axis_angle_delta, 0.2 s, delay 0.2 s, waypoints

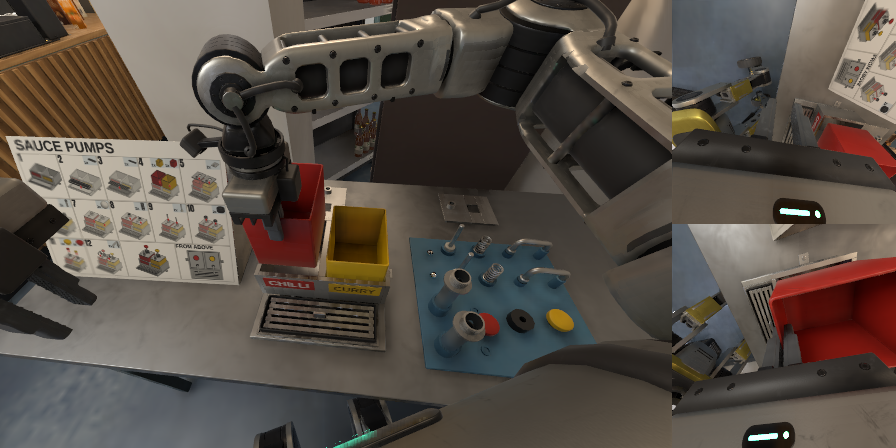R 373 -8 975, 0 0 -100, 92 -38 0, 3. L 281 200 1032, 0 0 -100, 92 -38 0, 22. Base. Head -17 49. Camera 115 -23 1266, 63 -19 -75, -29 -96 0

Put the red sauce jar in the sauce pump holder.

right position: -0.2 0.1 -2.0; rotation: -0.59 -0.64 -0.50 0.2; gripper: 0.0
left position: 0.1 -0.1 -0.1; rotation: 0.43 -0.24 -0.87 0.6
base: 0.0 0.0 0.0
